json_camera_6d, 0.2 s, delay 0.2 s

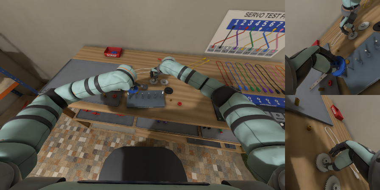R 83 -124 700, 0 57 82, -46 -73 50, 30, tips 12 18 105, 20 61 105, 5 60 105. L -55 -44 538, 0 55 83, 3 83 -55, 10, tips 13 -27 104, 21 -48 105, 5 -51 105. Base. Head 1 48. Camera 549, 0 -56 -83
{"right": {"position": [0.083, -0.124, 0.700], "rotation": [-0.889, 0.379, -0.256, -0.457, -0.733, 0.504], "gripper": 0.030, "thumb": [0.012, 0.018, 0.105], "index": [0.020, 0.061, 0.105], "middle": [0.005, 0.060, 0.105]}, "left": {"position": [-0.055, -0.044, 0.538], "rotation": [1.000, -0.022, 0.017, 0.027, 0.832, -0.554], "gripper": 0.010, "thumb": [0.013, -0.027, 0.104], "index": [0.021, -0.048, 0.105], "middle": [0.005, -0.051, 0.105]}, "base": [0.000, 0.000, 0.000], "head": [0.013, 0.837]}

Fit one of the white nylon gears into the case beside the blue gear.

{"right": {"position": [0.083, -0.124, 0.700], "rotation": [-0.889, 0.379, -0.255, -0.457, -0.733, 0.504], "gripper": 0.030, "thumb": [0.012, 0.017, 0.104], "index": [0.020, 0.062, 0.105], "middle": [0.005, 0.061, 0.105]}, "left": {"position": [-0.041, -0.027, 0.551], "rotation": [1.000, -0.022, 0.013, 0.026, 0.830, -0.558], "gripper": 0.000, "thumb": [0.014, -0.038, 0.101], "index": [0.019, -0.042, 0.103], "middle": [0.005, -0.046, 0.103]}, "base": [0.000, 0.000, 0.000], "head": [0.014, 0.837]}
